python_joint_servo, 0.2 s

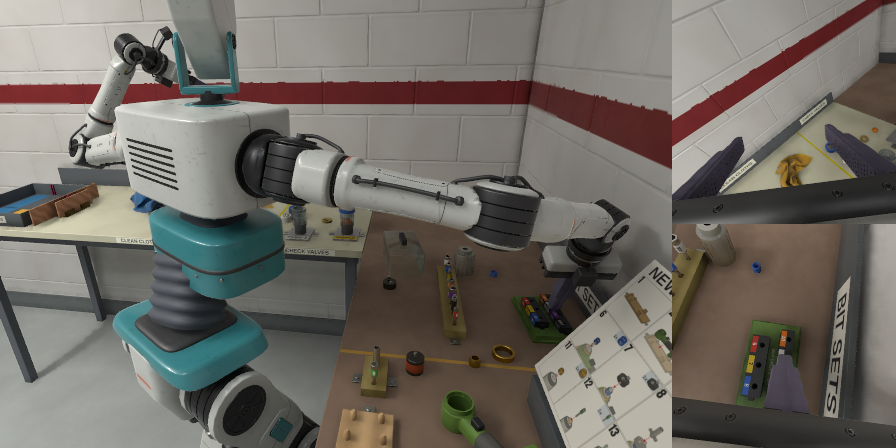R joints 71 73 -85 61 -68 60 -56, 518 -555 47, 33 24 -91, 58 -81 0, 0. L joints -28 72 94 131 -96 95 11, 360 481 466, 88 15 -45, 4 -97 -25, 128. Torso joints 328. Base. Camera -379 -713 564, 69 62 -38, 66 -75 -2
right.servo_j([1.237, 1.279, -1.491, 1.065, -1.180, 1.054, -0.980])
right.gripper.move(0.000)
left.servo_j([-0.484, 1.253, 1.633, 2.288, -1.671, 1.665, 0.189])
left.gripper.move(0.128)
torso.move(0.328)
base.move(0.000, 0.000, 0.000)

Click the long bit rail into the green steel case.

right.servo_j([1.244, 1.280, -1.488, 1.068, -1.190, 1.061, -0.970])
left.servo_j([-0.484, 1.256, 1.633, 2.287, -1.672, 1.665, 0.191])
